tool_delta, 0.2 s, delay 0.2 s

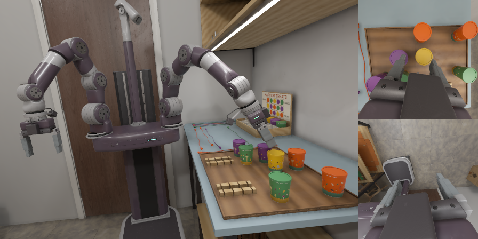R -541 217 676, 0 100 0, -99 0 -17, 94. L 307 233 645, 45 89 -9, -19 0 -98, 65. Base. Camera 347, -2 20 98, 100 8 0

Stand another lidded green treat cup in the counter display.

R500500500500500500500 L486602495490501518500 B500500500
